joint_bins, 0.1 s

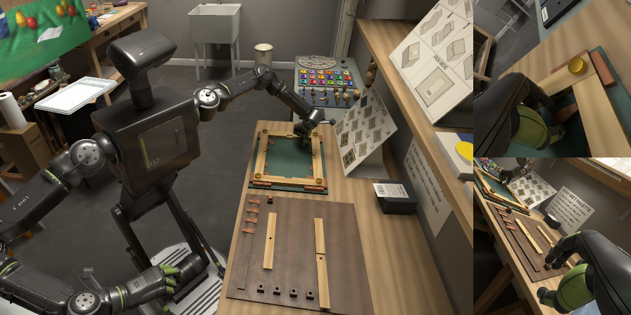R joints 41 76 -58 105 147 -52 -89, 383 -221 152, 8 50 -86, 14 85 51, 36, tips 15 22 124, 24 72 125, 6 72 125, -10 40 66, -22 39 59. L joints 63 95 -103 74 73 -75 125, 151 730 32, -6 -7 -100, 75 -67 0, 9, tips 15 -30 125, 16 -63 126, 7 -44 69, -10 -41 60, -21 -40 55. Torso joints 443. Base. Camera 840 -385 926, -57 54 -61, 70 71 -3

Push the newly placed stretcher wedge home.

128 128 128 128 128 128 128 95 128 128 128 128 128 128 128 128 128 128 128 128 128 128 128 128 127 127 126 129 129 127 0 128 128 128 128 128 128 128 128 128 128 128 128 128 128 128 128 128 128 128
